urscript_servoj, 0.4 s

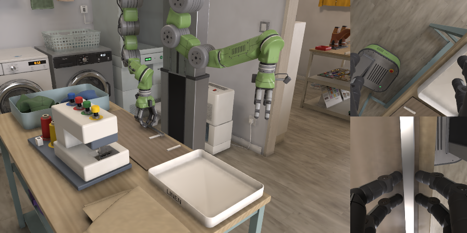R joints -65 -24 20 99 144 112 35, 191 48 796, 1 3 -100, -99 12 0, 17, tips 18 -16 147, 18 17 146, -18 17 146, -18 -17 147. L joints 95 -21 75 60 118 151 -124, 46 587 998, 0 0 -100, 84 55 0, 126, tips 18 74 147, 18 -74 147, -18 -74 147, -18 74 147. Torso joints 800. Base. Camera 1044 1136 1422, -64 -66 -39, -72 69 1
servoj([-1.1365, -0.4268, 0.3445, 1.7218, 2.5091, 1.9591, 0.6137]) # right
rq_move(222) # right
set_thumb([0.018, -0.016, 0.147]) # right
set_index([0.018, 0.017, 0.146]) # right
set_middle([-0.018, 0.017, 0.146]) # right
set_ring([-0.018, -0.017, 0.147]) # right
servoj([1.6587, -0.3706, 1.3126, 1.0435, 2.0532, 2.6293, -2.1670]) # left
rq_move(0) # left
set_thumb([0.018, 0.074, 0.147]) # left
set_index([0.018, -0.074, 0.147]) # left
set_middle([-0.018, -0.074, 0.147]) # left
set_ring([-0.018, 0.074, 0.147]) # left
set_torso([0.800])
set_base([0.000, 0.000, 0.0000])

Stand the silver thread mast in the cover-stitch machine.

rq_move(255) # right
set_thumb([0.018, 0.004, 0.136]) # right
set_index([0.018, -0.011, 0.132]) # right
set_middle([-0.018, -0.012, 0.132]) # right
set_ring([-0.018, 0.012, 0.131]) # right
set_base([0.000, 0.000, -0.0002])
